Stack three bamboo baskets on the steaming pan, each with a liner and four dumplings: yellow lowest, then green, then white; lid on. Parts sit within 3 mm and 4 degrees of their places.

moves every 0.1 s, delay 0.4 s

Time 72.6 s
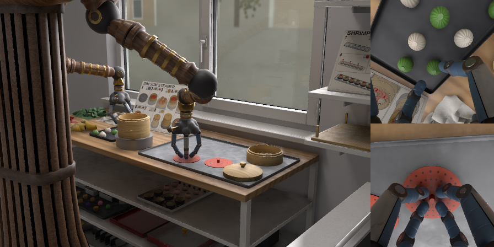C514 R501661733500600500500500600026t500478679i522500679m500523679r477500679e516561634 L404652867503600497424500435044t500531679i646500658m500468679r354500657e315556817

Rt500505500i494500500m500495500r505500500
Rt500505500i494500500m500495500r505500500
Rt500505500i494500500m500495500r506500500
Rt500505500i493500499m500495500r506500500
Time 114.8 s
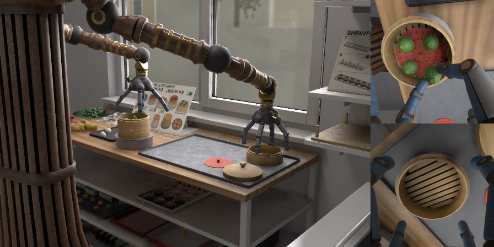C514 R594647726500600500412500548186t500398679i603500679m500603679r397500679e529539651 L443620791496600501502499600029t500524679i635500666m500476679r364500666e350524825

R498519500 L498518500
R498517500e497508517 L498516499
R498513499 L498512499
R499506499 L499507499
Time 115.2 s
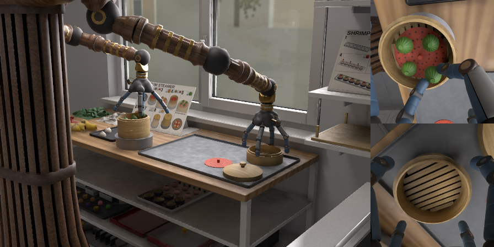C514 R594651726500600500412500548186t500398679i603500679m500603679r397500679e528541652 L443623791496600500501500600029t500524679i635500666m500476679r364500666e350526825

R498502500 L499503500
hold
L498500500
R499498499
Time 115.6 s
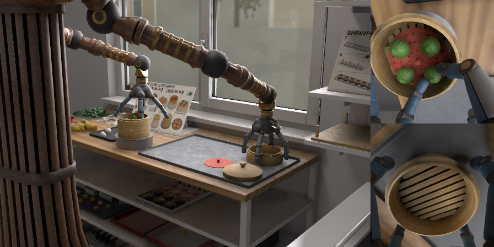C514 R594658726500600500412500548186t500398679i603500679m500603679r398500679e527545656 L443630791496600500501500600029t500524679i635500666m500476679r364500666e350530824

Rt500508500i495500500m500495500r504500500 Lt500499500m500501500
Lt500499500m500501500
Ri495500500r504500500 L499499499t500501500m500499500
Ri495500500m500496500r504500500 Lt500502500m500498500
Ri495500500m500496500r504500500 Lt500503500m500497500
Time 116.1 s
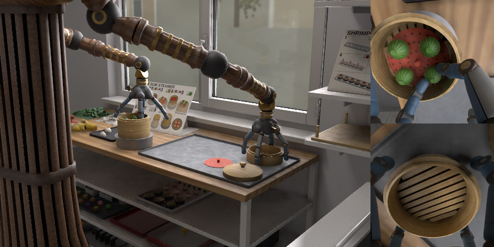C514 R594659726500600500412500548185t500398679i602500679m500603679r398500679e527545656 L443630791496600500501500600029t500524679i635500666m500476679r364500666e350531824

Ri495500500m500496500 Lt500503500m500497500
Rt500502500i495500500m500496500r504500500 Lt500503500i503500498m500497500r497500498
Rt500503500i499500500m500495500r504500500 Li507500495r493500495
Rt500503500 Li508500494r492500494
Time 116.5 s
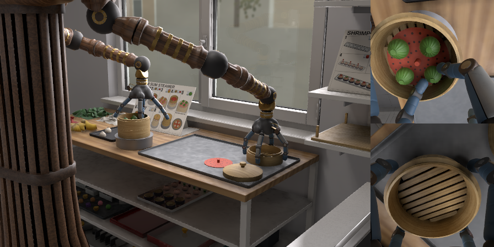C514 R594659726500600500412500548171t500406679i596500679m500596679r403500679e527545656 L443630791496600500501500600032t500526679i635500666m500474679r364500666e350531824

Rt500500501i496500500m500498500r501500500 Li507500495r493500495
Rt500503501i490500501m500493501r506500501 Li504500496r496500496
Rt500504501 Li503500498r498500498
R498494500r507500501 L498493500r498500498e504493501
R498487500500501500500 L498483500e503489502
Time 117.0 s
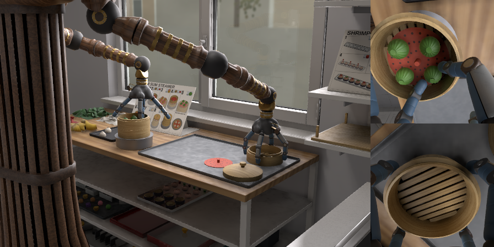C514 R594659726500600500412500548166t500407678i593500679m500593679r407500679e527545656 L443630791496600500501500600039t500529679i642500661m500471679r358500661e350531824

R491482502500503500500 L498470501t500503500m500498500e500484504
R477481507500507500500 L496459504
R464480512500511500500 L492458512m500498500
R456478517500514500500e502494489 L487467521
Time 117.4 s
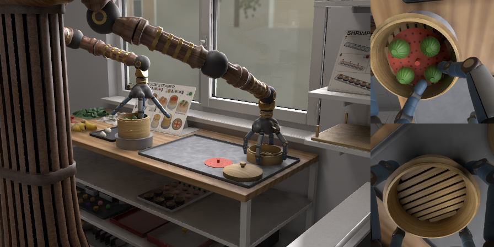C514 R594658726500600500412500548165t500407679i591500679m500592679r407500679e527545656 L443628791496600500501500600039t500529679i646500657m500471679r358500661e350529824

R452479518500516501500e501495492 L482483530r497500497
R450480519500517501500e500498495 L478498539
R449481519500516501500e500499497 L476511543
R449481519500516501500e500501501 L476519543
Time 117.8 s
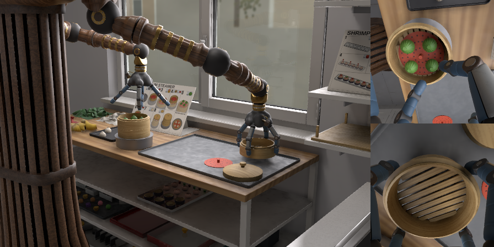C514 R583650730501600500419501559165t500407679i591500679m500592679r407500679e528542649 L441612795496600500501500600043t500532679i646500658m500469679r356500659e347521827

R450480519500516501500e500502504 L477525541
R450480519500516501500e500502508 L478528539
R450481519500516501500e500503511 L479531537
R450481519500516502500e499505513 L479532536
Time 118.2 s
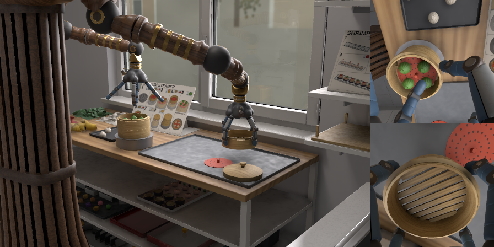C514 R562642738501600500436501577165t500407679i591500679m500592679r407500679e528540644 L432613812496600499501501600044t500532679i646500658m500469679r356500660e336518829

R449481519500516502500e499506516 L480534535
R449481519500516501500e498508519 L480535533
R450482519500516501500e498508521 L480537532
R450481519500516501500e498507524 L482537531
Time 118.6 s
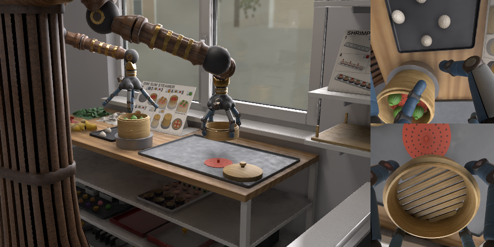C514 R538632748501600500460500592165t500407679i591500679m500592679r407500679e528541645 L422628831495600499501501600044t500532679i646500658m500469679r356500660e325525829

R450481519500516501500e497508527 L485533526
R450481519500516500500e496509529 L489526519
R450482518500516500500e495508531 L493516511
R451481518500515501500e494508533 L496506504
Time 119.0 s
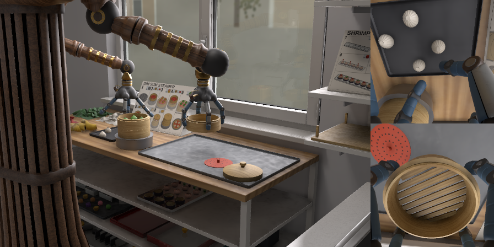C514 R519626755500600500481500598165t500407679i591500679m500592679r407500679e528543650 L415642844495600499501501600044t500532679i646500658m500469679r356500660e323531828

R457483515500513501500e493508531
R466487512500511501500e494506526
R479491507500507500500
R490496502
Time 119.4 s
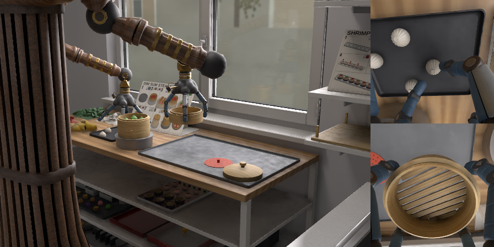C514 R498618764501600500506500600165t500407679i591500679m500592679r407500679e526546661 L411652851496600499501501600044t500532679i646500658m500469679r356500660e323537826

hold
R500499499
R500499499500500501500
hold
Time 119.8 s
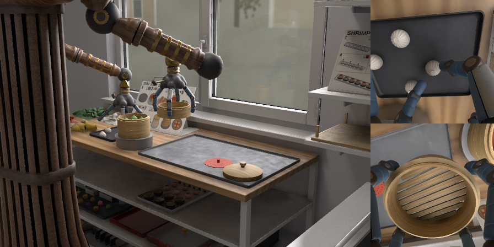C514 R486613769501600500520500598165t500407679i591500679m500592679r407500679e524548671 L411652852496600500501500600044t500532679i646500658m500469679r356500660e323537826

Ri493500501r508499501
hold
hold
R500499499
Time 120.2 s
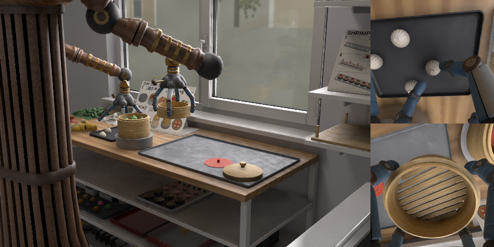C514 R486613769500600500520500598165t500407679i591500679m500592679r407500679e524549672 L411652852496600500501500600044t500532679i646500658m500469679r356500660e323537826

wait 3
R489500503500501500500
R477500508500502499500
R463501513500503499500 L499500499
R455501517500504500500e486509535
R450502518501504500500e484508538
